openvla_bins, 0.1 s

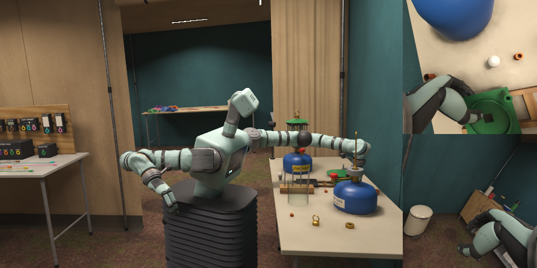R -90 244 989, 39 92 4, 33 -10 -94, 29, tips 12 18 104, 17 60 105, 4 60 105. L 781 250 1642, -17 57 80, -27 -81 52, 33, tips 13 -17 105, 18 -62 105, 4 -63 105. Base. Camera 638, -7 -98 -18

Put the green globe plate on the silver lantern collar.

128 128 128 128 128 128 94 128 128 128 128 128 128 128 128 128 129 128 128 132 139 131 101 128 128 128 128 128 128 128 128 128 128 128 128
